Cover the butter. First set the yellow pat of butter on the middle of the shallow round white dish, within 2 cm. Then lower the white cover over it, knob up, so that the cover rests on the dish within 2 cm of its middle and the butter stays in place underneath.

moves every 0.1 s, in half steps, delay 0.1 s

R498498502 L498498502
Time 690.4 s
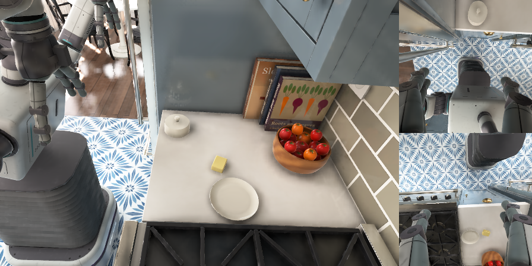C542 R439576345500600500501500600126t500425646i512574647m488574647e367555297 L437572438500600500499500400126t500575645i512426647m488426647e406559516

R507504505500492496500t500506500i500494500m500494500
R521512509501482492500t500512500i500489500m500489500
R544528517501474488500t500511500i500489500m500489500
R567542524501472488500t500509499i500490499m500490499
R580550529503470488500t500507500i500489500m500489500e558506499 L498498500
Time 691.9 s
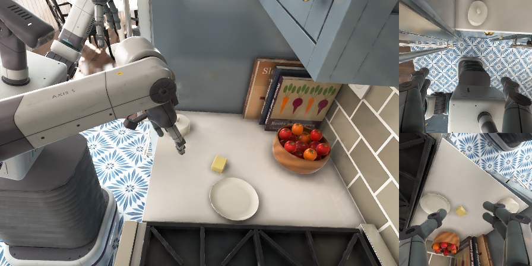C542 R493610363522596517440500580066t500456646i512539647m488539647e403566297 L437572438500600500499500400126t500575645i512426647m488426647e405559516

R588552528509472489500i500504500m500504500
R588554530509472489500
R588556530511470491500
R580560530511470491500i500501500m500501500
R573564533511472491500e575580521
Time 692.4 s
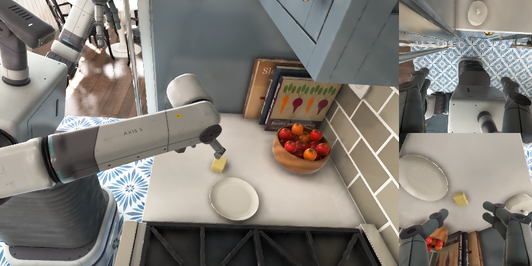C542 R517625370523592531421499561063t500460646i512540646m488540646e420576303 L438572438500600500499500400126t500575645i512426647m488426647e405559516

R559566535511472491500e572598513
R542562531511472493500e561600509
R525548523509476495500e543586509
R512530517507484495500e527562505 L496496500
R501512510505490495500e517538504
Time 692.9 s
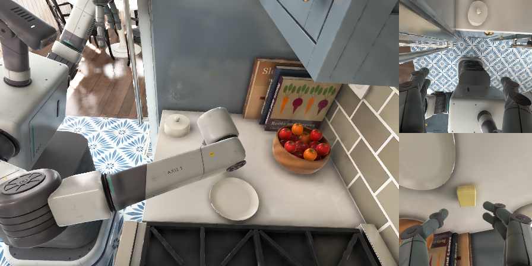C542 R530641378519588544409500541063t500460646i512540646m488540646e435597306 L438572438500600500499500400126t500575645i512426647m488426647e406559516

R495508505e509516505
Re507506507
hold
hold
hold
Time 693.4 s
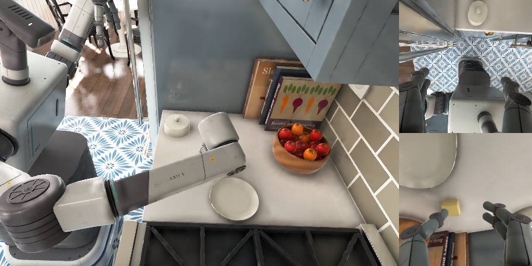C542 R530643379519587546407500538063t500460646i512540646m488540646e436601306 L437572438500600500499500400126t500575645i512426647m488426647e405558516

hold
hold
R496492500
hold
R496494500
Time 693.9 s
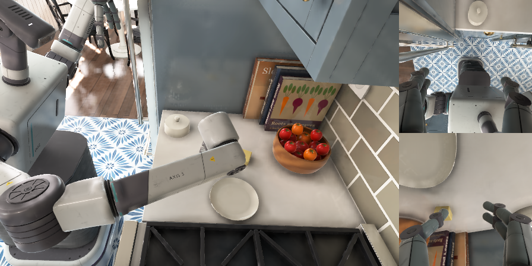C542 R530642379519587546407500538063t500460646i512540646m488540646e436601306 L437572438500600500499500400126t500575645i512426647m488426647e405558516

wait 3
R496494498
R495492495498498498500
R494486487495496495500
R491478477493494493500
R490470467489492489500e487480492
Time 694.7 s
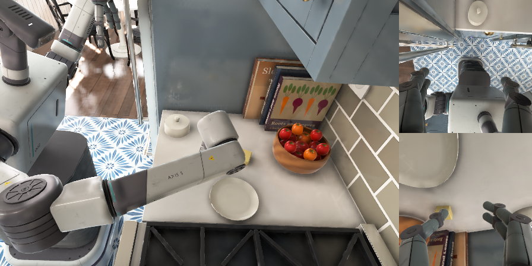C542 R529641378520587545407502537063t500460646i512540646m488540646e435600305 L437572438500600500499500400126t500575645i512426647m488426647e405558516

R487466459486490488500e478470489
R484460450484488486500e472462483
R479456442482486484500e467466478
R474454435480486482500e461464475
R469452425478484483500e454460473
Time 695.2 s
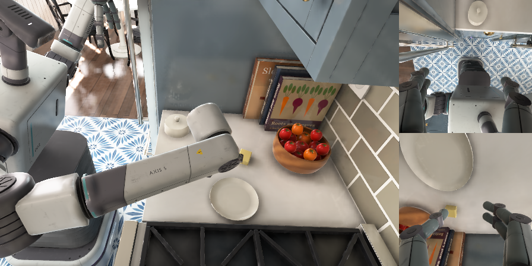C542 R526632366527589537405517526063t500460646i512540646m488540646e428592299 L437572438500600500499500400126t500575645i512426647m488426647e405558516

R464450422478482483500e446460470
R458448419476480483500e442466467
R452454419476480483500e440472467
R448456418476480485500e433474466
R442462420478478487500e429480466
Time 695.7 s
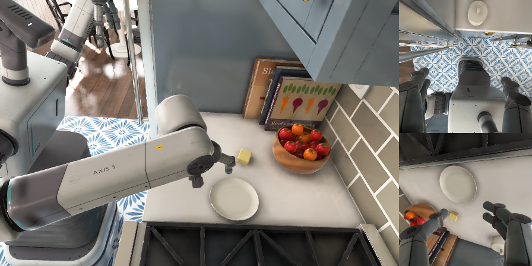C542 R517621345536590523407536505063t500460646i512540646m488540646e412582290 L437572438500600500499500400126t500575645i512426647m488426647e405558516

R441466427478478487500e429488466
R435474429478476489500e429496466
R436478439481476490500e432502468
R435486447483474490500e434508470
R436494457485474490500e438516471
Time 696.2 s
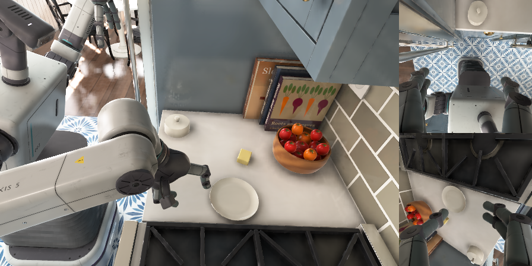C542 R502613325544589515414546479063t500460646i512540646m488540646e391580279 L437572438500600500499500400126t500575645i512426647m488426647e405558516

R440498467485474492500e442522473
R443502477485472492500e449526476
R448506488487472492500e457526479
R451508496489472493500e461530481
R456506503491472493500e470528484
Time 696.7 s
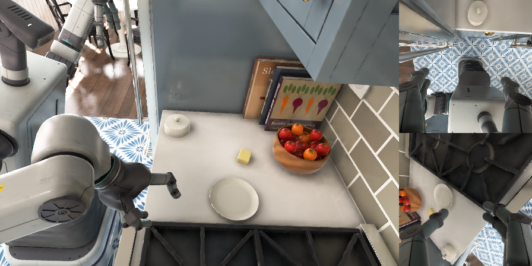C542 R487614317548586515427549453063t500460646i512540646m488540646e375587272 L437572438500600500499500400126t500575645i512426647m488426647e405559516

R461510507491474493500e476530487
R465508512491476493500e480526488
R469510514493478495500e487524492
R474504515495480495500e489518493
R480504515495484495500e493514495
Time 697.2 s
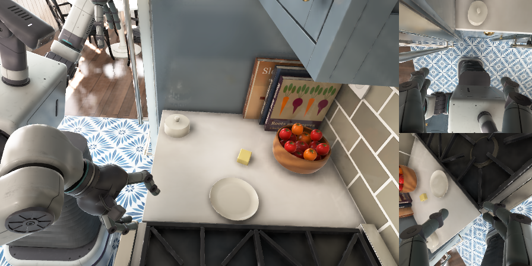C542 R478617319550585520443549434063t500460646i512540646m488540646e368596267 L437572438500600500499500400126t500575645i512426647m488426647e405559516

R483502512496486497500e496508497
R487502510498490498500e498506498
R491500507498494498500
hold
hold
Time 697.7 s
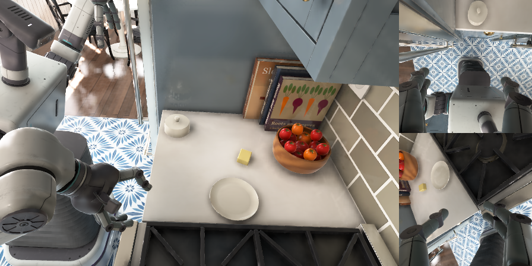C542 R474618321550584523452548427063t500460646i512540646m488540646e366600266 L437572438500600500499500400126t500575645i512426647m488426647e405559516

hold
hold
R498496504
R500490514500494498500e499476506
R504484530499488494500e496456515
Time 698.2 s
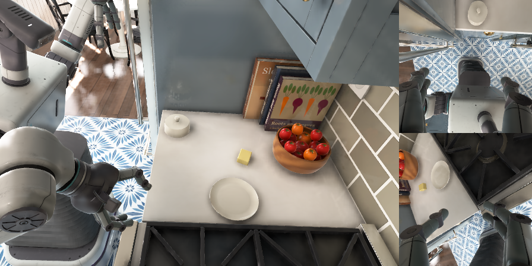C542 R474618321550584523453548426063t500460646i512540646m488540646e366600266 L437572438500600500499500400126t500575645i512426647m488426647e405559516

R505476544499484492500e495436523
R511472555499480490500e496422533
R516470563499480488500e499416540
R522474564499480488500e504418546
R523474558499484488500e506424550
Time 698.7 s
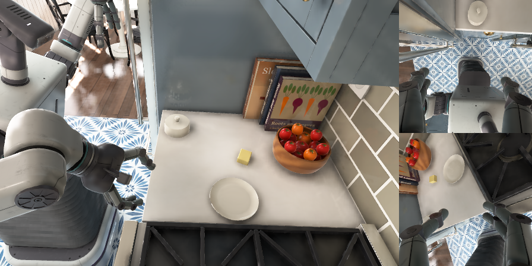C542 R477613333552580529467550420063t500460646i512540646m488540646e365583273 L437572438500600500499500400126t500575645i512426647m488426647e405559516

R524476551498486486500e508432547
R519482540499492488500e509450539
R513488527499494492500e509466527
R506494513e508484513
hold
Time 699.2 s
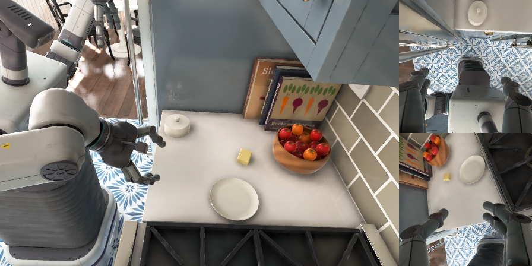C542 R484609344556576533481551416063t500460646i512540646m488540646e365568284 L437572438500600500499500400126t500575645i512426647m488426647e405559516

hold
hold
hold
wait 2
R498498504
hold
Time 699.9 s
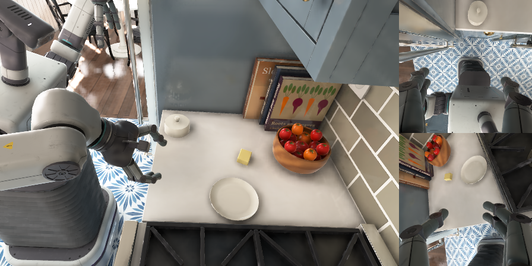C542 R484608345556576534481551416063t500460646i512540646m488540646e365567284 L437572438500600500499500400126t500575645i512426647m488426647e405559516

hold
hold
R496496500
R498494496502502498500
R498492486504504498500
R499488476506506497500
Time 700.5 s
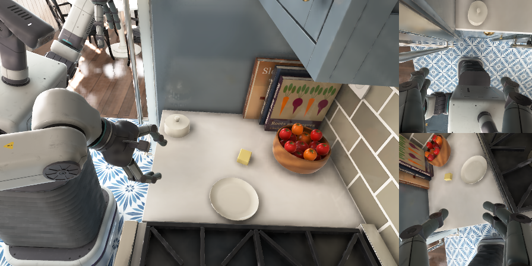C542 R484608345556575534481552416063t500460646i512540646m488540646e365567284 L437572438500600500499500400126t500575645i512426647m488426647e405559516

R500486464506506497500
R500484454507508495500
R501482445511510495500
R501484439513512494500
R500488434513512494500e488552467
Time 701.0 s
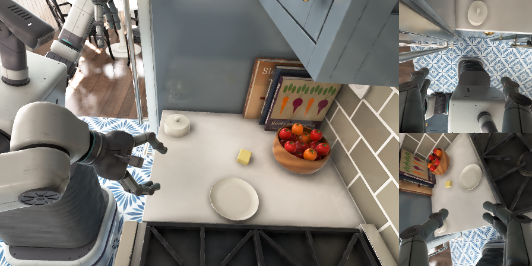C542 R485605334561571535478558422063t500460646i512540646m488540646e361574279 L437572438500600500499500400126t500575645i512426647m488426647e405559516

R502492431515512494500e489562463
R503498429518512496500e493568463
R504504435520512496500e498570466
R507514441522510495500e504578467
R512522450522506497500e514584470
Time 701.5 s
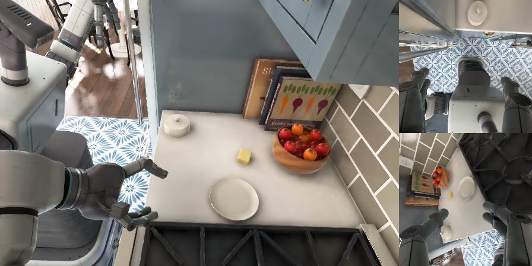C542 R486604316568562539473570434063t500460646i512540646m488540646e357591270 L437572437500600500499500400126t500575645i512426647m488426647e405559516

R518530464520504500500e529584474
R524536481520502502500e540588477
R532540500520498502500e552590482
R537542520518494502500e567586488
R543542541514490502500
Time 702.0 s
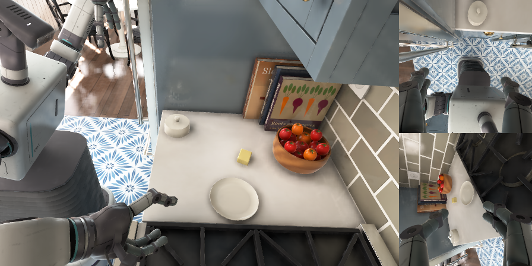C542 R492613309570553548472582450063t500460646i512540646m488540646e364613263 L437572437500600500499500400126t500575645i512426647m488426647e405558516

R548536563510488503500e591574505
R552532582509484505500e600562514
R553522602504482503500e608548523
R549516619498480504500e613532533
R542512628492478503500e610512539
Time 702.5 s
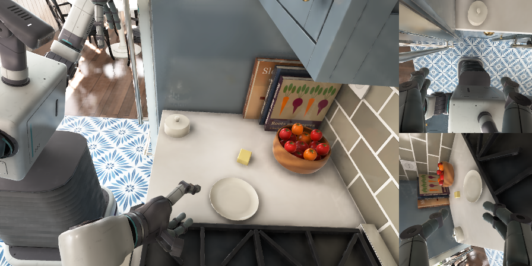C542 R506623326561550562475586455063t500460646i512540646m488540646e386629265 L437572438500600500499500400126t500575645i512426647m488426647e405559516

R537504637488478501500e611496547
R531500635484478500500e603484552
R523494636480480498500e598472557
R517492637477480497500e594458563
R510490630473482495500e582450564
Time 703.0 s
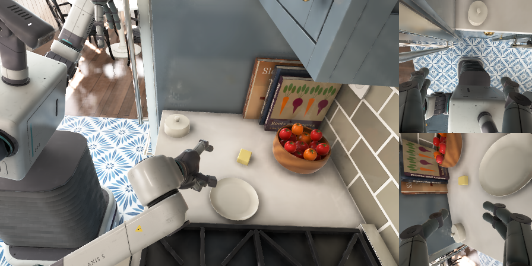C542 R515625360547558566484579441063t500460646i512540646m488540646e413627277 L437572438500600500499500400126t500575645i512426647m488426647e405558516

R506488616471484493500e571444566
R501488605471488491500e561440567
R497490593471490489500e550438566
R498490583468492488500e542438565
R498490569470494488500e534440562
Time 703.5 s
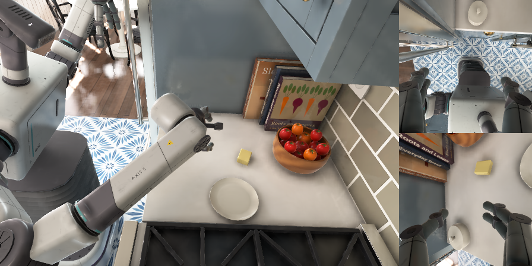C542 R517624390542572555497562422063t500460646i512540646m488540646e430612294 L437572438500600500499500400126t500575645i512426647m488426647e405558516

R499490561471496489500e525444559
R500488548474496489500e519444556
R497486539476498489500e512450549
R497490529481500490500e509462541
R499490524483500490500e509470537
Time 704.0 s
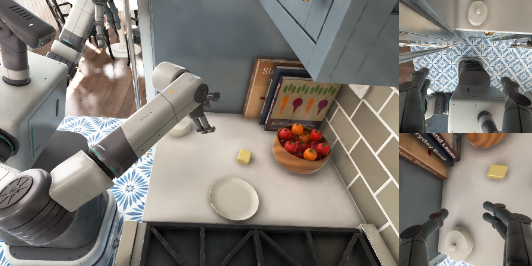C542 R518622404548579538506541409063t500460646i512540646m488540646e436597307 L437572438500600500499500400126t500575645i512426647m488426647e405559516

R500490516487500492500e505480528
R499492510491500495500e502484520
R499494506494500497500
hold
hold
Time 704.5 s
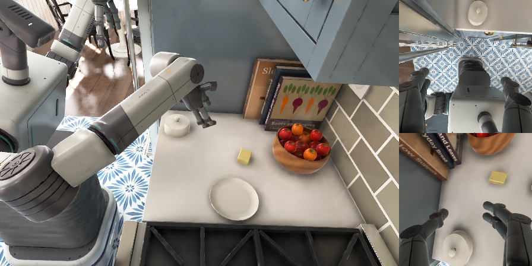C542 R518620408553580529508530405063t500460646i512540646m488540646e436590313 L437572438500600500499500400126t500575645i512426647m488426647e405558516

hold
hold
hold
R498498498
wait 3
R511502493494508503500t500495499i500504500m500504500
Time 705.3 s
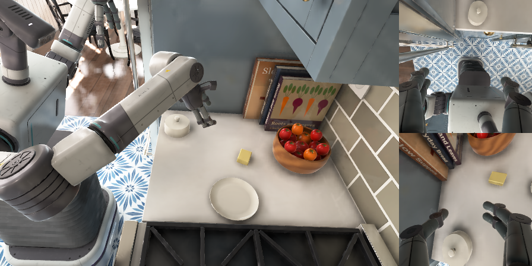C542 R518620408553580529508529405063t500460646i512540646m488540646e436590313 L437572438500600500499500400126t500575645i512426647m488426647e405558516

R528508484488518503500t500493499i500506500m500506500
R551518474486522504500t500494500
R568526465486522504500t500497500
R581534458486522504500
R581538458486522504500
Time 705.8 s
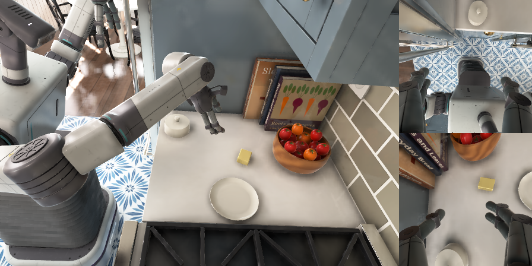C542 R528624402553583514494521402075t500453645i512545646m488545646e439589321 L437572438500600500499500400126t500575645i512426647m488426647e405558516

R580542460486522504500
R572548465484522504500
R557548473484522504500
R542544481486522504500
R525532489488520503500
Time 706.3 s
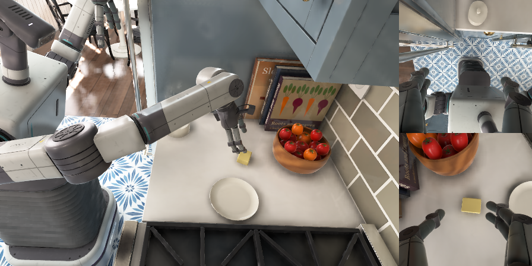C542 R548637392550586493474507404076t500453645i512546646m488546646e445595338 L437572438500600500499500400126t500575645i512426647m488426647e405558516

R511522495490516503500
R504508498
hold
hold
hold
